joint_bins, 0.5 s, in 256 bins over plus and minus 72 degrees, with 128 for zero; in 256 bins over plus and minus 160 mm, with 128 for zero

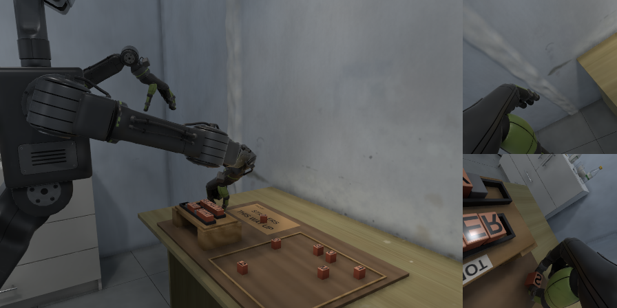R joints 71 3 -93 45 120 -57 -93, 530 78 34, 15 12 -98, -42 90 4, 8, tips 15 29 124, 16 61 125, 7 43 71, -10 40 63, -21 39 56. L joints 84 79 -56 106 77 -85 30, 462 419 354, -1 0 -100, -100 -9 1, 96, tips 15 12 123, 21 -106 124, 4 -106 125, -13 -107 122, -28 -104 102. Torso joints 406. Base. Camera -33 -952 462, 50 84 -20, 86 -52 -1

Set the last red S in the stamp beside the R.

135 134 123 143 129 134 142 0 128 128 128 128 128 128 128 128 125 128 129 125 128 128 126 128 128 128 128 128 128 128 255 128 128 128 128 128 128 128 128 128 128 128 128 128 128 128 128 128 128 128
